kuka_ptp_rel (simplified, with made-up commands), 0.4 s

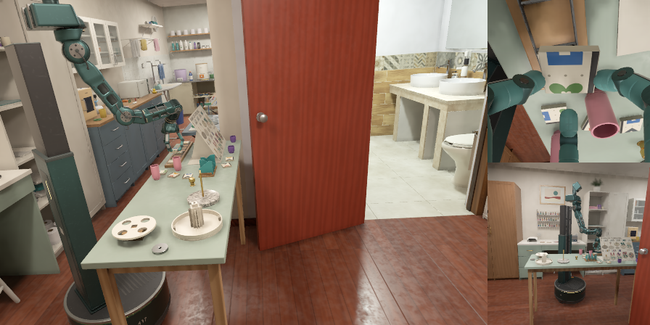R joints 13 19 79 31 -112 84, 448 -54 93, -11 -14 -98, 8 -99 14, 45, tips 0 -34 153, 30 18 152, -20 12 149. Torso joints 824. Base. Camera -419 -1558 601, 64 69 -34, 71 -70 -7

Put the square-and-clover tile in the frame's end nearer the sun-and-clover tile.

PTP_REL {A1 -4.85, A2 7.90, A3 -21.88, A4 -4.20, A5 6.19, A6 -6.31}
GRIP(30.1)
